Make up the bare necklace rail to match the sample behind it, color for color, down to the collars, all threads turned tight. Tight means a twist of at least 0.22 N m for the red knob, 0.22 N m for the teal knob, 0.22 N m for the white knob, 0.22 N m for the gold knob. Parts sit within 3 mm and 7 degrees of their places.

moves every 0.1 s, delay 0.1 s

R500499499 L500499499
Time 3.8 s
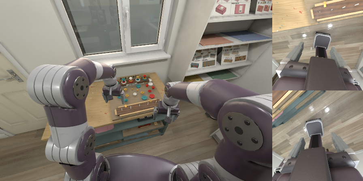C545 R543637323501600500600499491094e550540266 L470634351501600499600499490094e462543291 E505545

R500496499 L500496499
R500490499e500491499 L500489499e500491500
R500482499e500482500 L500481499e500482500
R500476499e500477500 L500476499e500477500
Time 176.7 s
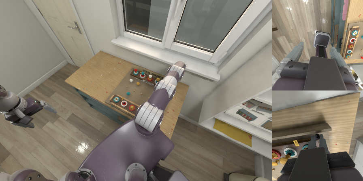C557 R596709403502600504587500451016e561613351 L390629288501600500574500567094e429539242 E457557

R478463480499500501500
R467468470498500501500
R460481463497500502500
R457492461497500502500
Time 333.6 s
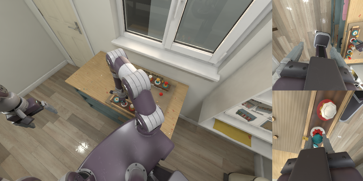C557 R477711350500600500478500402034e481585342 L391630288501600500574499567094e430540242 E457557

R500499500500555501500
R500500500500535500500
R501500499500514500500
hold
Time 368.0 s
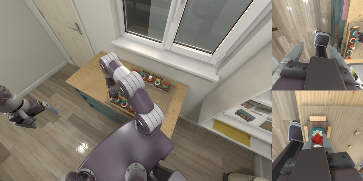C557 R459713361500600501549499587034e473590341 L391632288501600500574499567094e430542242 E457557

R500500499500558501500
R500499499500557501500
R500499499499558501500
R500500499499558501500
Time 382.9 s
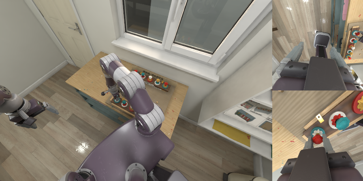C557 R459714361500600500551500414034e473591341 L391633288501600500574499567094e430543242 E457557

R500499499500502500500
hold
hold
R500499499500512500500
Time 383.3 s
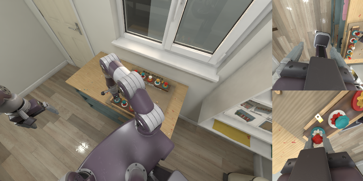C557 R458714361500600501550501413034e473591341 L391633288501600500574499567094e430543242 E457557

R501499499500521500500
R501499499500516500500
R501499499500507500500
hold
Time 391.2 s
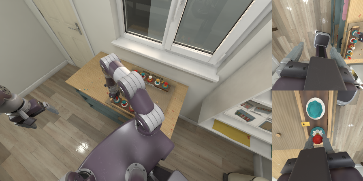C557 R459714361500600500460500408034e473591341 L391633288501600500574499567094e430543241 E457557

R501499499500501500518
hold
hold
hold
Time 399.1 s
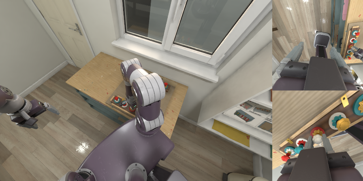C557 R495715339500600500543500410034e498589330 L391634288501600500574499567094e430544242 E457557

R499499500500559501500
R499499500500559501500
R500499499500555500500
R501499498500537500500
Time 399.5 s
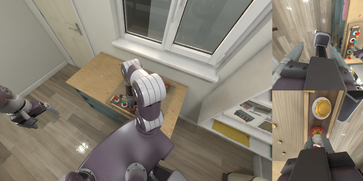C557 R494715340500600501463500407035e498589330 L391634289501600500574499567094e430544242 E457557

R501499498
hold
hold
hold
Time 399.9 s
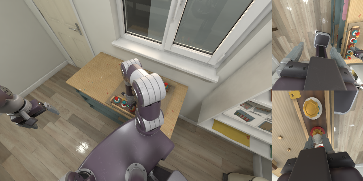C557 R494715340500600501452500412034e498589330 L391634288501600500574499567094e430544242 E457557

R500499498500519500500
R500499498500534501500
R500499497499527501500
R500499496499512500500
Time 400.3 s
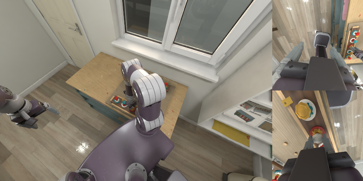C557 R494715340499600501428500431034e498589329 L391634288501600500574500567094e430544241 E457557

R500499496
hold
hold
hold
R500499496500501500518
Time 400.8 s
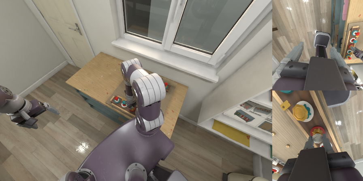C557 R494715340500600501426500433034e498589330 L391634288501600500574500567094e430544241 E457557

hold
hold
hold
R503500498500497500500
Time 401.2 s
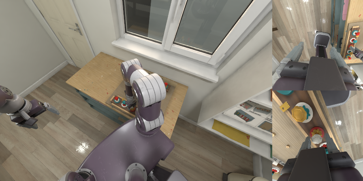C557 R494715339500600501425500433052e498589330 L391634289501600500574499567094e430544242 E457557

R508500496500491500500
R512499493500486500500
R513499491500484500500
R515499490500484500500
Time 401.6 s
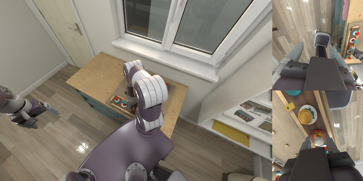C557 R498715337499600500438500422052e502589327 L391634288501600500574499567094e430544242 E457557

R517500490500485500500
R518500490500489499500
R516499491
R514499492e508499498
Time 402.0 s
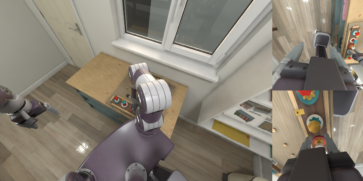C557 R505715333500600500451500413052e507589324 L391634289501600500574499567094e430544242 E457557

R513500492e507499505
R512500492
R511500493
R512500491
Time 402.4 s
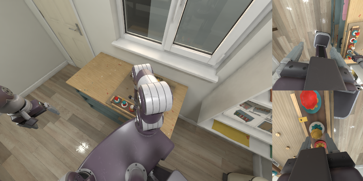C557 R510716331500600500451500413052e511589324 L391635289501600500574499567094e429544242 E457557

R511499492
R507499495500499500500
hold
hold
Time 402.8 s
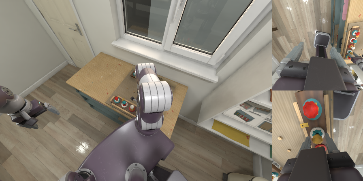C557 R513716328499600500451500413052e513589325 L390634289501600500574499567094e429544242 E457557

hold
R500500500500480500491
R501500500501459500500
R501499499501450500500
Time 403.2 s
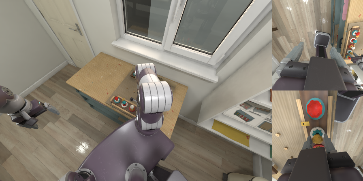C557 R513716329499600500478500402043e513589325 L391634289501600500574499567094e429544242 E457557

R500499499500450499500
R500499499500450499500
R500499499500453500500
R500499500500470500500
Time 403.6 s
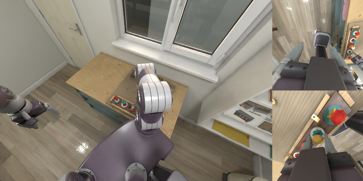C557 R513716329500600501547501412043e513589325 L391634289501600500574499567094e429544242 E457557

R501500499500488500500
R501500499
R500499499500500500481
hold
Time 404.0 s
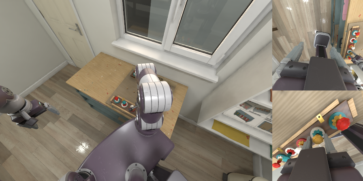C557 R513716329500600500556501417038e513589325 L391634289501600500574499567094e429544242 E457557

hold
hold
R500499500500504500500
R500499500500521500500
R500499500500540500500
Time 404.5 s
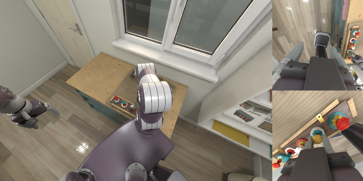C557 R513716329500600500555500417033e513589325 L390634289501600500574499567094e429544242 E457557

R500499500500550500500
R500499500500552500500
R500499500500553500500
R500499499501550501500
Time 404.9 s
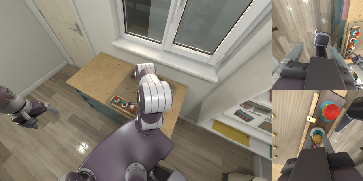C557 R513716329500600500487500401034e513589325 L391634289501600500574499567094e429544242 E457557

R500500499501532501500
R501500499500513500500
hold
hold
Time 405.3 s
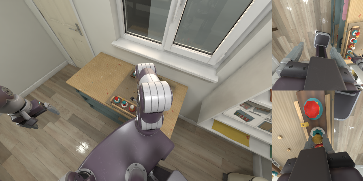C557 R513716329500600501452500412034e513589325 L391635289501600500574499567094e430544242 E457557

hold
R500500499500500500518
hold
hold
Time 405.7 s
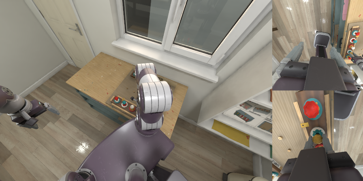C557 R513716329500600500451500413052e513589325 L391634289501600500574499567094e429544242 E457557

R500499499
R502499498
R512499493
R524499486
R534500480
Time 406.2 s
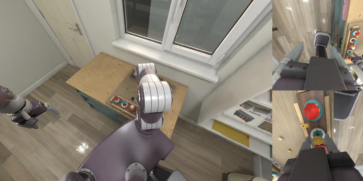C557 R516716327500600500452500413051e518589325 L391635289501600500574499567094e430544242 E457557

R539500477
R533500480
R522499486
R510499493
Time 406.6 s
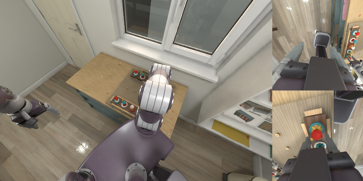C557 R529716319498600501451500413051e532589322 L390634289501600500574499567094e429544242 E457557

hold
Re511503528
hold
R501500499
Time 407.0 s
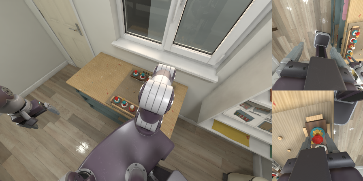C557 R531716318499600501452500413051e533589323 L391634289501600500574499567094e429544242 E457557

Re508503522
hold
Re505502516
Re503502511
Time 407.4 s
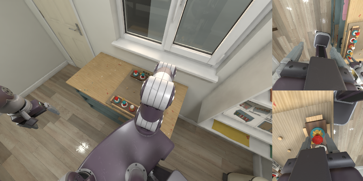C557 R531716318500600501451500413051e534589326 L390634289501600500574499567094e429544242 E457557

Re503502511
Re503501511
R500499499500497500491
R500499499500480500500
R500500499500461500500
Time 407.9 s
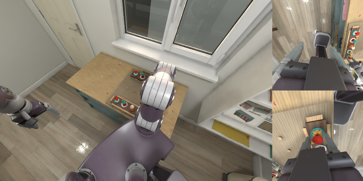C557 R531716318500600500456500410042e534589326 L390634289501600500574499567094e429544242 E457557

R500500499500452500500
R500499500500450500500
R500499500500450500500
R500500499500453500500
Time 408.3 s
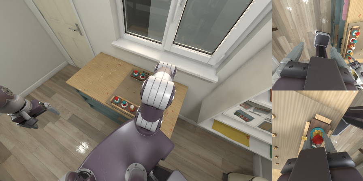C557 R531716318499600500523501403042e534589327 L390634289501600500574499567094e429544242 E457557

R500500499500470500500
hold
Re504502515
R500499499500500500481
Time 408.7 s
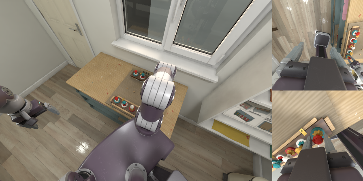C557 R531716318499600500556501417042e535590328 L390634289501600500574499567094e429544242 E457557

hold
hold
hold
R500499500500503500500
R500499500500520500500
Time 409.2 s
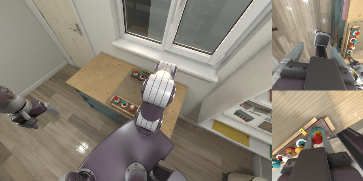C557 R531716318499600500556500417034e535590329 L390634289501600500574499567094e429544242 E457557

R500499500500540500500
R500499499500550500500
R500499499500552500500
R500500499500553500500
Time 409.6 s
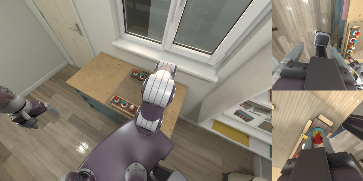C557 R531716318499600500505500400034e535590329 L390634289501600500574499567094e429544242 E457557

R500500500500549500500
R500499499501532500500
R500499499501513500500
R500499499500504500500
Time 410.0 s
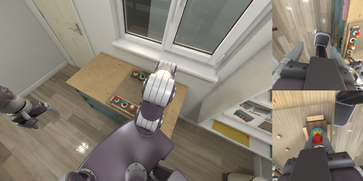C557 R531716318499600501453500412034e536590329 L390634289501600500574499567094e429544242 E457557

Re500501505
hold
hold
R500499499500502500515
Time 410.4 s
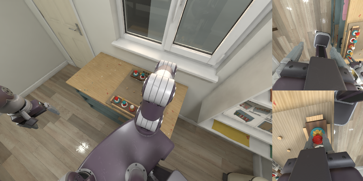C557 R531716318499600501453500412033e536590330 L390634289501600500574499567094e429544242 E457557

hold
hold
hold
R500498500
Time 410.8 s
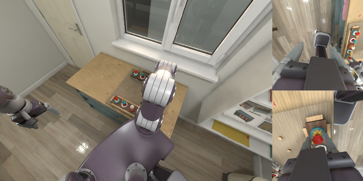C557 R531716318499600501451500413048e536590330 L390634289501600500574499567094e429544242 E457557

R499488500
R498475501
R496464505500499500500
R493461507500498500500
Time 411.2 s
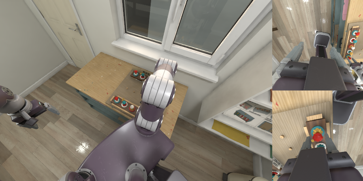C557 R530709319500600501451500413048e533580327 L390634289501600500574500567094e429544242 E457557

R495474506
R498490502
hold
hold
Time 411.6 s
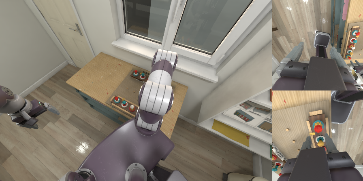C557 R529700321500600501453500412048e530573325 L391634289501600500574499567094e430544242 E457557

hold
R500500499
R499496501500496500522
R496488505500490500500
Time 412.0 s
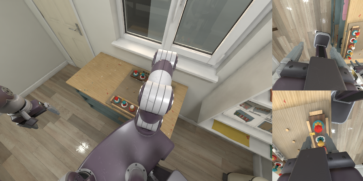C557 R529700321500600500453500412048e530573325 L390634289501600500574499567094e429544242 E457557

R493482508500485500500
R492483510500483500500
R492486511500482500500
R491488511500482500500
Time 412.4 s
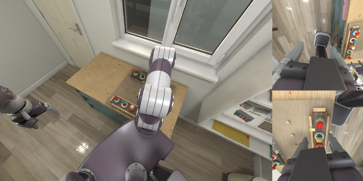C557 R526694325500600500473500404070e525566323 L391634289501600500574499567094e429544242 E457557

R491489512500482500500
R491491513500482500500
R490492513500481500500
R490493513500482500500
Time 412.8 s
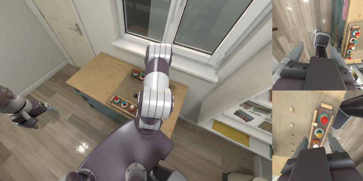C557 R522690330500600500499500400070e520563321 L391634289501600500574499567094e429544242 E457557

R489494513500482500500
R489496514500482500500
R489497514501481501500
R489498514501482501500
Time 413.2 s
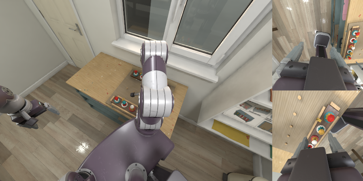C557 R518688336500600500526500403070e517562324 L391634289501600500574499567094e429544242 E457557

R489498514500482501500
R488498515500482500500
R488498514500482500500
R489498514500482500500
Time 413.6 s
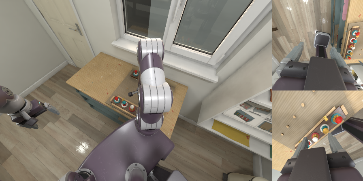C557 R513688342500600500550500414070e514562326 L391634289501600500574499567094e429544242 E457557

R489499514501481500500
R489500514501482500500
R489499514500482500500
R490498515500482500500
